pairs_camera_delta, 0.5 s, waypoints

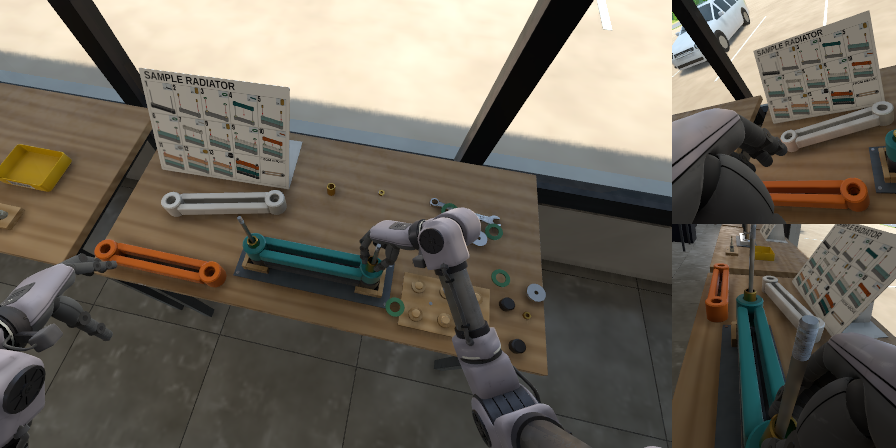R 84 89 762, -28 69 67, -74 -59 31, 17, tips 15 30 124, 22 60 125, 5 63 125, -12 42 56, -28 39 51. L -382 123 538, 19 37 91, 30 86 -41, 96, tips 15 12 123, 26 -105 124, 5 -106 125, -16 -106 122, -40 -102 103. Base. Head -17 64. Camera 874, 0 -44 -90

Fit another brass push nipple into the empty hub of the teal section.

R: position x=+0 y=+8 z=+15 rotation rx=+0.1 ry=+0.1 rz=+0.0 grip=-15 thumb thumb_x=+1 thumb_y=+14 thumb_z=-4 index index_x=+0 index_y=-6 index_z=-2 middle middle_x=+0 middle_y=-7 middle_z=-3 ring ring_x=+0 ring_y=+1 ring_z=-1 little little_x=+0 little_y=+1 little_z=+0 | L: position x=+0 y=+0 z=+0 | base forward=+0 left=+0 turn_left=+0.0 | head pan=+0.1 tilt=+0.0
